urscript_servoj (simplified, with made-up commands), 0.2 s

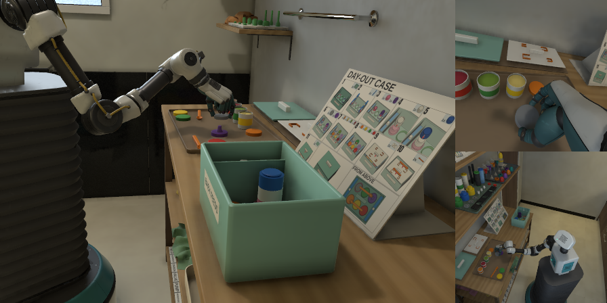R joints 22 20 104 -2 -86 64, 547 -383 843, 29 19 -94, 54 -84 0, 29, tips 15 16 125, 15 75 125, 7 45 63, -10 41 57, -22 41 52. Torso joints 274. Base. Camera -373 -1339 1186, 67 66 -34, 72 -70 4
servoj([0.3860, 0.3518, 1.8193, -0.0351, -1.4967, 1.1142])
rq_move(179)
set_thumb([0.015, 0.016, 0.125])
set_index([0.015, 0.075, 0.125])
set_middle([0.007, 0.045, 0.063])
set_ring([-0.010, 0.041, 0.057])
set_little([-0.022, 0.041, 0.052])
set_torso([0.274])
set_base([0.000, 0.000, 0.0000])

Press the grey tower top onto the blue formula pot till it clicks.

servoj([0.4570, 0.5168, 1.7824, 0.1739, -1.4997, 1.0661])
rq_move(219)
set_thumb([0.016, 0.034, 0.121])
set_index([0.017, 0.058, 0.122])
set_ring([-0.011, 0.042, 0.057])
set_little([-0.021, 0.041, 0.051])
set_base([0.000, 0.000, 0.0002])
